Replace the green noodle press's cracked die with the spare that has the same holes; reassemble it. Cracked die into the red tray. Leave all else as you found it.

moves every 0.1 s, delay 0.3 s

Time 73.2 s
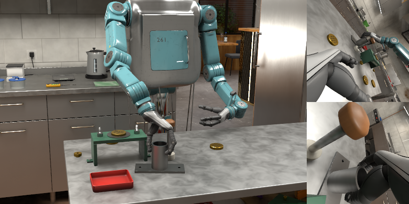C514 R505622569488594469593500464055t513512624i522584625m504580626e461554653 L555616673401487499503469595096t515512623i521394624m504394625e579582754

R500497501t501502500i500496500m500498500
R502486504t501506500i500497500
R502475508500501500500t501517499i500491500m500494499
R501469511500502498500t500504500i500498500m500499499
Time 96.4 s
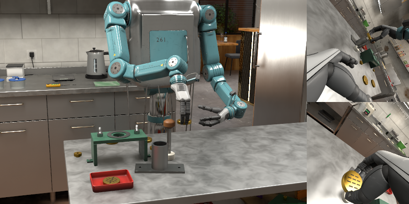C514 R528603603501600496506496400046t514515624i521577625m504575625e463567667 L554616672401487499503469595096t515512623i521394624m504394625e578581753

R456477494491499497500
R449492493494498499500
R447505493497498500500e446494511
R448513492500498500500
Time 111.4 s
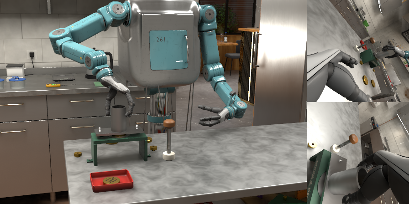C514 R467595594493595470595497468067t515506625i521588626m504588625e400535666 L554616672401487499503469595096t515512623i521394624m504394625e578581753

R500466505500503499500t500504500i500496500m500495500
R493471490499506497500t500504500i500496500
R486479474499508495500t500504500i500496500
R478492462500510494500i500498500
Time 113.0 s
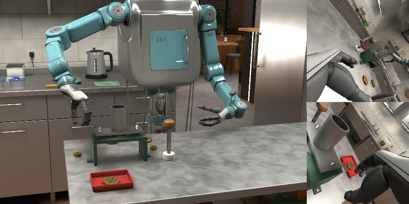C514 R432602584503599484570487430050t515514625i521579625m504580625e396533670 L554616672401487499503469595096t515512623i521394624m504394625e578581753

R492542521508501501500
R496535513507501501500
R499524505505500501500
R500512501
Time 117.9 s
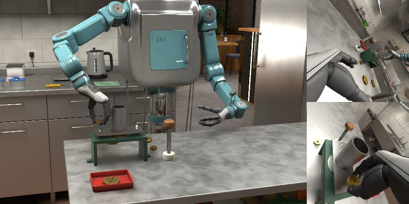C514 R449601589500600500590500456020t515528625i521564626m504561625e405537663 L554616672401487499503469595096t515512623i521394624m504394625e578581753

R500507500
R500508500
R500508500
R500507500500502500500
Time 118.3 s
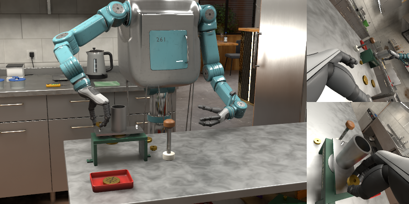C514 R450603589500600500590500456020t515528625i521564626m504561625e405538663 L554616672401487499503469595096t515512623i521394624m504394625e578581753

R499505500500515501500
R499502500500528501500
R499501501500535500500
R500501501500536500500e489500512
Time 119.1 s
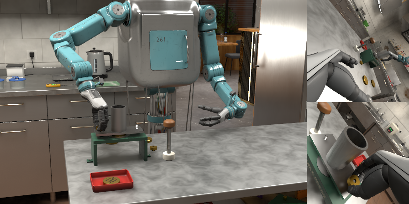C514 R450606589499600500560501420020t515528625i522564626m504561625e401538667 L554616672401487499503469595096t515512623i521394624m504394625e578581753

hold
hold
R500500500500502500500t502510498i499493498m500498499
R500501500500503500500t500501500i500499500m500500499
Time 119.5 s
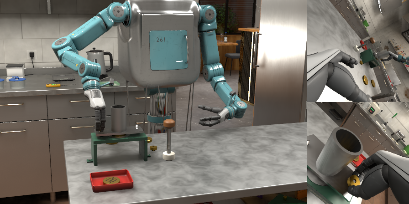C514 R450606589500600500529500404020t514527625i522564626m504561625e402545671 L554616672401487499503469595096t515512623i521394624m504394625e578581753

R500501500500504500500t499500500i500501500m500501500
R500501500500504500500t500499500i500502500m500502500
R500501500500504500500t500499499i500502499m500503500
R500500500t501498500i500503500m500503500
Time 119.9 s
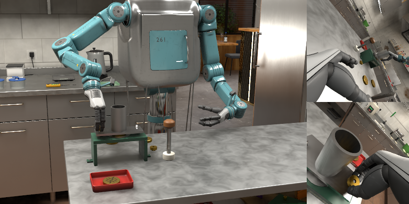C514 R450606589500600500526500404022t514526625i522564626m504561625e402545671 L554616673401487499503469595096t515512623i521394624m504394625e578581753

R498499500499499497500t501493499i500508499m500509500
R497498499497496493500t501489499i500512499m500513500
R499498499495494491500t501492499i500509499
R505498499495494490500t501496500
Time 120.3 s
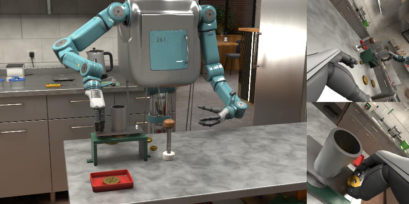C514 R450607589501600500522499403027t514524625i522567626m504565625e403546671 L554616672401487499503469595096t515512623i521394624m504394625e578581753

R511498496495494490500t501500500
R515498493496494491500
R514499489497496494500
R509499485
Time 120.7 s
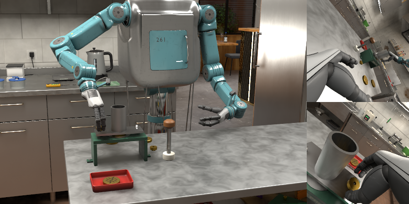C514 R450606588512599495529491405046t515515624i522577625m504576625e400544674 L554616673401487499503469595096t515512623i521394624m504394625e578581753

R503499481
R497500479t498505500
R488500481t496506500
R479501488t493505500
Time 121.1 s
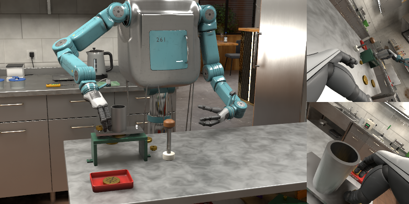C514 R456605583522597492533485407050t517512624i522577625m504577625e403546672 L554616673401487499503469595096t515512623i521394624m504394625e578581753

R477502501t492502500
R480502511t493499500
R490501518t497497500
R500501520t500496500
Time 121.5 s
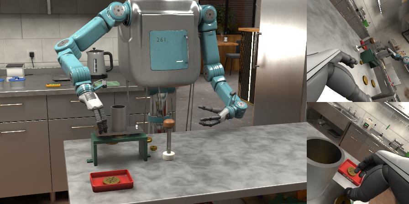C514 R453605577522597491533484407042t519520624i522577625m504577625e406546668 L554617672401487499503469595096t515512623i521394624m504394625e578581753

R510500517t502497500
R518500511t505497500
R521500499t507499500
R521500489t508502501
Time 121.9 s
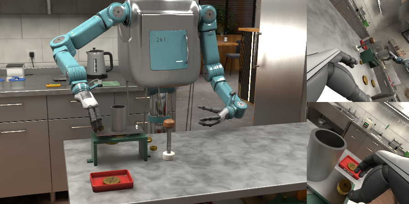C514 R448605584521597491533484407044t510518624i522577625m504577625e400543672 L554616672401487499503469595096t515512623i521394624m504394625e578581753

R513499481t507506500
R502499477t503510500
R489500480t499510500
R480500488t495509500
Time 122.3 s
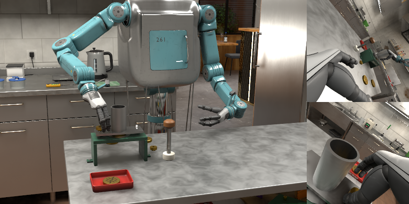C514 R455606585521597492533485407054t516508624i522577625m504577625e402546672 L554616673401487499503469595096t515512623i521394624m504394625e578581753

R477501500t493504500
R480502510t492500500
R489502518t493496500
R499501521t496493500
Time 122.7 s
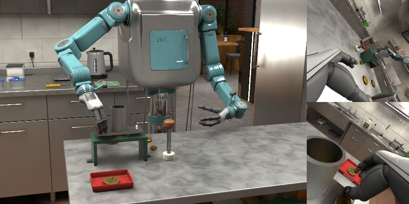C514 R452605577522597491533484407040t521522624i522577625m504577625e406546668 L554617672401487499503469595096t515512623i521394624m504394625e578581753

R511500517t499492500
R519500510t502493501
R522500499t505495501
R521500489t508500501
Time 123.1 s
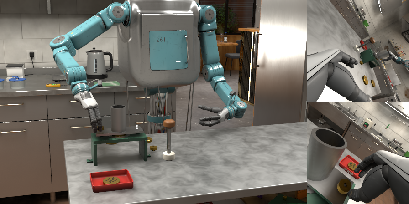C514 R448606584521597491533484407041t510521624i522577625m504577625e400543673 L554616672401487499503469595096t515512623i521394624m504394625e578581753

R512500481t508505501
R502500477t505510500
R489499480t501512500
R480499486t496512499
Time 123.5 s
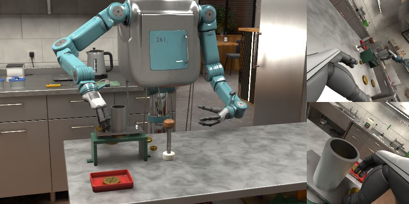C514 R456606584521597492533485407056t515506624i522577625m504577625e402546672 L554616673401487499503469595096t515512623i521394624m504394625e578581753

R476501498t492507499
R479502509t491501500
R488502518t491497500
R497502521t494493501
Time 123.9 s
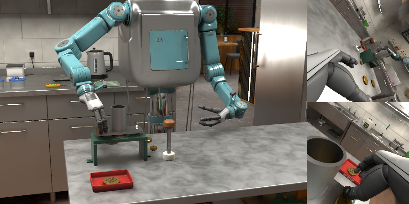C514 R453605577522597491532484407042t523520624i522577625m504577625e406546668 L554617672401487499503469595096t515512623i521394624m504394625e578581753

R502502515t497491501
Rt501490501
Rt503492501
Rt504495501
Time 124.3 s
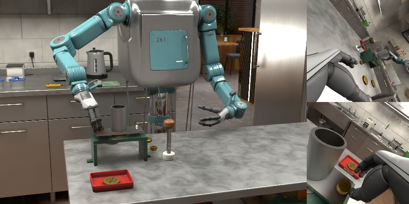C514 R448606583521597491533484407037t511525623i522577625m504577625e400543672 L554616672401487499503469595096t515512623i521394624m504394625e578581753

hold
Rt503501500
R504499502t502503499
R513499505
R519499502t501503500
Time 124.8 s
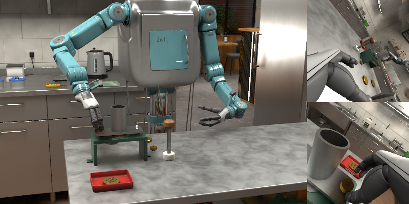C514 R448606585522597491533484407049t513513625i522577625m504577625e399543673 L554616672401487499503469595096t515512623i521394624m504394625e578581753

R521500494t503504500
R516500485t504507500
R506500478t503510500
R494500478t500511500
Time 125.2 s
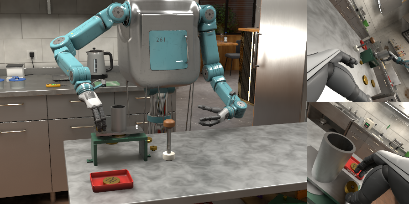C514 R452606586521597492533485407051t512511624i522577625m504577625e400544673 L554616673401487499503469595096t515512623i521394624m504394625e578581753

R483500483t496510499
R478501494t494505499
R478501506t494501500
R485501515t497497500
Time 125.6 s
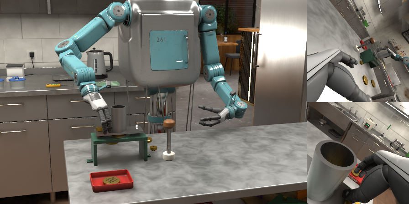C514 R456606579522597492533485407045t521517624i522577625m504577625e406547669 L554616673401487499503469595096t515512623i521394624m504394625e578581753

R496500519500500500500t499495501
R506501519t500493501
R516500515t502494501
R522500506t505495500
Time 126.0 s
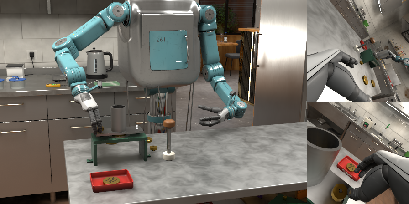C514 R448606579521597491533485407040t515522624i522577625m504577625e402544671 L554616672401487499503469595096t515512623i521394624m504394625e578581753

R524500495t507499500
R518500484t507503500
R508500475t505507500
R495500476t501508500
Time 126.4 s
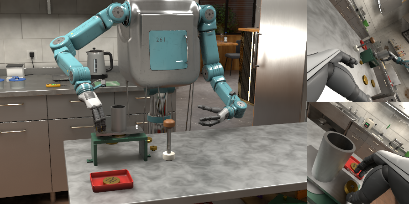C514 R452606586521597492533485407050t510512624i522577625m504577625e400544673 L554616673401487499503469595096t515512623i521394624m504394625e578581753

R483499483t498507500
R477500495t495504500
R476501507t494500500
R481502516t494498500
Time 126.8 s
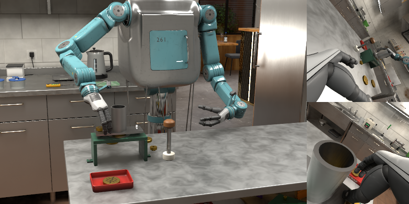C514 R457606579522597492533485407049t521513624i522577625m504577625e407548668 L554616672401487499503469595096t515512623i521394624m504394625e578581753

R488500520t497496500
R498499521t499497500
R509500520
R512500514t501498500e494496505
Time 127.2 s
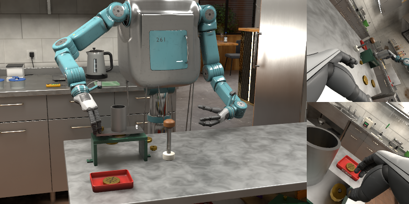C514 R447606580521597492533485407042t515520624i522577625m504577625e402545671 L554616672401487499503469595096t515512623i521394624m504394625e578581753

R507500507
hold
hold
hold
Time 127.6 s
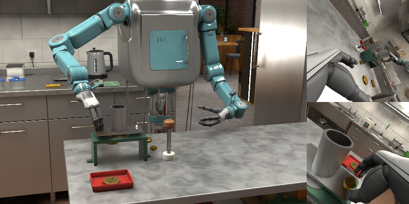C514 R449606588521597491533485407045t514517624i522577625m504577625e397542675 L554616672401487499503469595096t515512623i521394624m504394625e578581753

R501501500502495506500t500505500i499496500m500496500
R502502500504491512500
R503503501505489515500t500505500m500496500
R503503501504487515500t500504500i500496500m500496500
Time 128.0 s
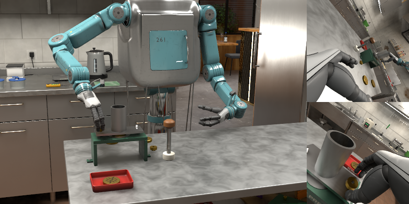C514 R449606588521598492534485407046t515516624i522577625m504577625e397542675 L554616672401487499503469595096t515512623i521394624m504394625e578581753

R502502501502478510500t500504500m500496500
R500501500501469504500i500496500m500496500
R499500499501463501500t500504500i500497500m500496500
R500499499500461500500t500504500i500497500m500496500
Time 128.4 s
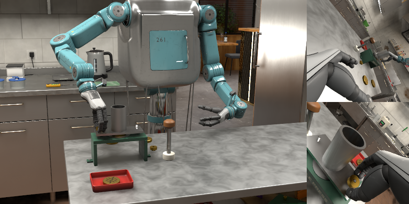C514 R450607589503600499548498413036t515521624i521573625m504573625e400541670 L554616672401487499503469595096t515512623i521394624m504394625e578581753

R502499500499472499500t500504500i500497500m500496500
R501499501499488499500t500504500i500496500m500496500
R500500501500497500500t500499500m500496500
R499500500500501500500i500501500m500496500
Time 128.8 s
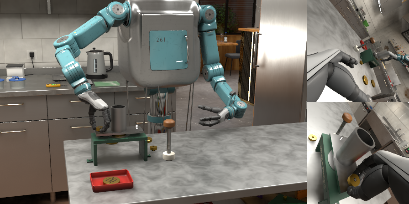C514 R449607589500600501587501451026t515526624i521568625m504567625e406542664 L554616672401487499503469595096t515512623i521394624m504394625e578581753

R499501500500513501500m500495500
R499501500500529501500t501511498i500494499m500498499
R500500501500537500500t502524493i500486496m500495497
R501500501500539499500t504534487i499479493m500491495e490506516
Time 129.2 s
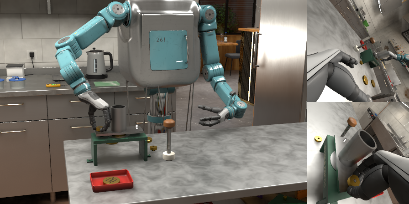C514 R450607589500600500590500455024t515526624i521567625m504563625e408543663 L554616672401487499503469595096t515512623i521394624m504394625e578581753

R501500501500541499500t505531487i499479492m501489495e500520517
R501500500500543500500t506531487i499479492m501489495
R501499499499536500500
R501499499499520500500
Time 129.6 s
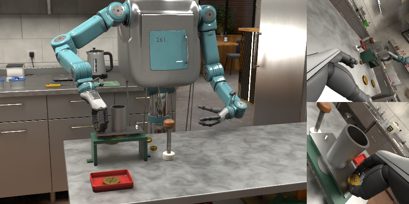C514 R449608589499600501559501420019t513530624i521566625m504563625e402542669 L554616672401487499503469595096t515512623i521394624m504394625e578581753

Rt507531487
hold
hold
R501499499500519500500
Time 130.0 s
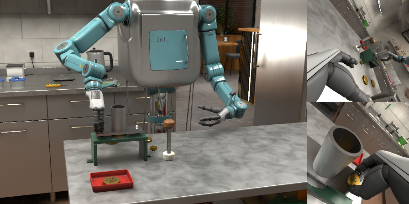C514 R449608589500600501515501401018t513530624i522565625m504562625e404549673 L554616673401487499503469595096t515512623i521394624m504394625e578581753

R501499499500538500500t508531487
R501499499499546500500
R501499498499544501500
R501499498500528501500
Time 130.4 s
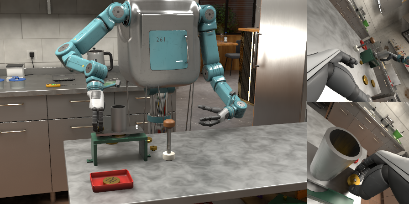C514 R449608589500600501498501400018t513530624i522565625m504562624e406551673 L554616673401487499503469595096t515512623i521394624m504394625e578581753

R501499498500512500500t511532486m500490496
R500499498500503500500t514531487
hold
Rt512524491i497485495m501493497
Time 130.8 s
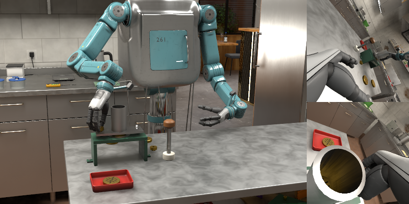C514 R449608589500600500452500412018t509530623i523565625m504562624e418560671 L554616673401487499503469595096t515512623i521394624m504394625e578581753

R500499498500496500500t504509498i499495499m500498499
R500499498500493500500t500499500i500501500m500501500
R500499499500491500500t500499500i500501500m500502500
R500499499500491500500t500499500i500502500m500503500
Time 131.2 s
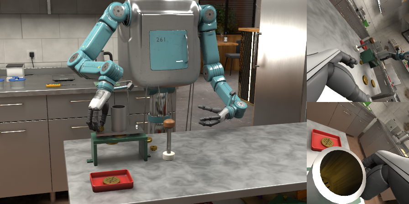C514 R450608589500600500450500413017t509530623i523564625m504561624e419560671 L554616673401487499503469595096t515512623i521394624m504394625e578581753

R501499499500494500500t500499500i500502500m500503500
Rt501495499i500506500m500506500
R500500500t504491500i499508501m500508501
Rt506492500i498506500
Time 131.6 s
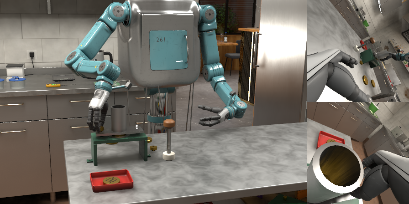C514 R450607589500600500461500408023t508527624i523566625m504564624e416559672 L554616672401487499503469595096t515512623i521394624m504394625e578581753

Rt505496501i498502501m501505501
Rt503500501i499500500
R500494501500499500500t501497500i500504500m500506500
R499482501499498500500t501495500i500506500m500507500
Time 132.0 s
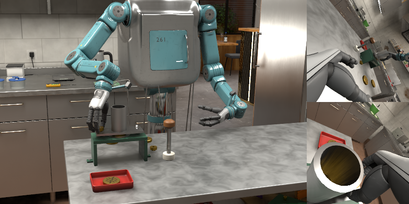C514 R450607589500600500462500407038t513519624i522574625m504572625e416559672 L554616672401487499503469595096t515512623i521394624m504394625e578581753

R498477510496494500500
R498482526491486499500
R499489540488480499500
R502495549486476500500
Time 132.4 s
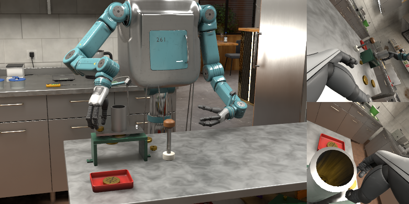C514 R449602589500600499464499407047t515516624i521578626m504578625e414558672 L554616672401487499503469595096t515512623i521394624m504394625e578581753

R508500552487474502500e460470539
R515504552488474503500e470474534
R522509547491474505500
R529513542493474506500
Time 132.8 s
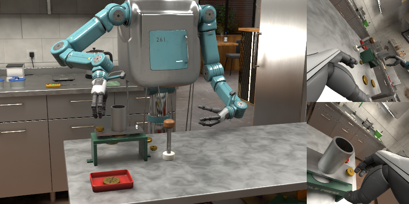C514 R450598606503598481493481402050t515514624i521579626m504580625e397550686 L554616673401487499503469595096t515512623i521394624m504394625e578581753

R536516532495475507500
R542518520498475507500
R546519507501475508500
R547520497505474508500
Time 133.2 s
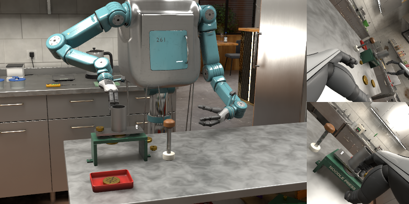C514 R460602625505595470532470410050t515514624i521579626m504580625e389544697 L554616673401487499503469595096t515512623i521394624m504394625e578582753

R546522489508474508500
R544523482510474508500
R541525479512474507500
R536527478513475506500
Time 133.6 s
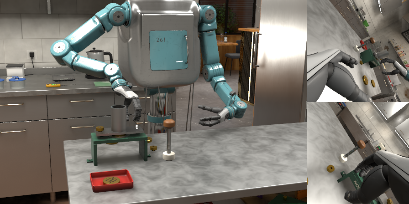C514 R480610627505596474566478428050t515514624i521579626m504580625e396550689 L554616672401487499503469595096t515512623i521394624m504394625e578582753

R528526480513478504500
R518523485510483502500
R509517491506489501500
R503508497503495500500
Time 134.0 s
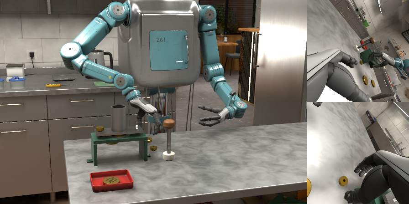C514 R496622620501600492589496455050t515514624i521579626m504580625e411551667 L554616672401487499503469595096t515512623i521394624m504394625e578582753

R500502500
hold
hold
R500507501t500506500i500495500m500495500
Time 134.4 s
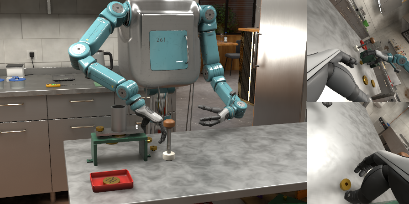C514 R499628617500600500594500467050t515514624i521579626m504580625e421550659 L554616672401487499503469595096t515512623i521394624m504394625e578582753

R500515501
R500518502i500494500m500495500
R499515501500500501500t500504500i500494500m500495500
R499512501t500504500i500494500m500495500
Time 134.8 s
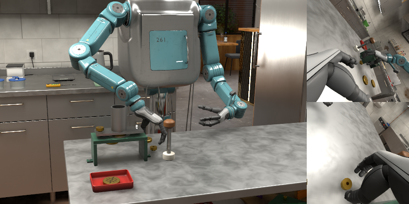C514 R499630617500600500594500467046t515516624i521577626m504578625e421551659 L554616672401487499503469595096t515512623i521394624m504394625e578582753

R500509500i500494500m500495500
Rt500504500i500494500m500495500
Rt500504500i500493500m500495500
R500500500t500504500i500493500m500495500
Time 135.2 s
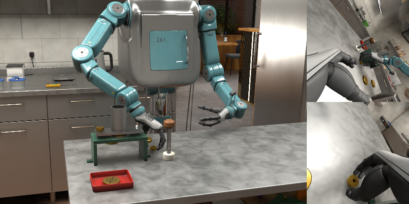C514 R499636618499600500594501467034t515521624i521570626m504572625e424553660 L554616672401487499503469595096t515512623i521394624m504394625e578582753

Rt500501500i500498500m500495500
Rt500499500m500495500
Rm500495500
Rm500494500
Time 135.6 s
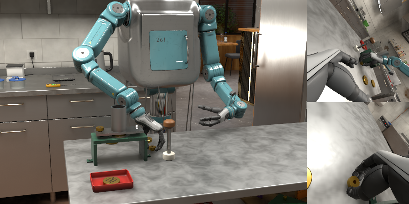C514 R499636618499600500594501467026t515524625i521564626m504566626e425554660 L554616672401487499503469595096t515512623i521394624m504394625e578582753

Rm500494500
Rt501508499i499494499m500499499
Rt501512498i499492498m500500499
Rt501510498i500494498
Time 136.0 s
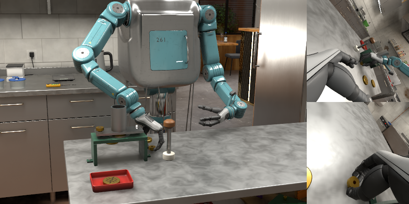C514 R499636618499600500594501467025t515522625i521564626m504560626e425554660 L554616672401487499503469595096t515512623i521394624m504394625e578582753

Rt501510498i500493498m500499499
R500498500t501511497i500492497m500497498
R500484500498500499500i499491497
R499468500496500498500t501512498i499490497m500496499
